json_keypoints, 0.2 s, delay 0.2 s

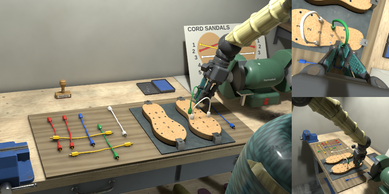R 758 -486 930, 12 31 -94, 94 -34 1, 11. Camera -191 627 1652, 67 -58 -46, -62 -78 8
{"arm": {"points": [743.2, -523.8, 1043.3, 743.3, -480.7, 930.2, 772.8, -491.3, 930.5]}}

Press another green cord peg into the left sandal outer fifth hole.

{"arm": {"points": [743.2, -523.8, 1040.3, 748.6, -482.6, 927.2, 767.4, -489.5, 927.4]}}
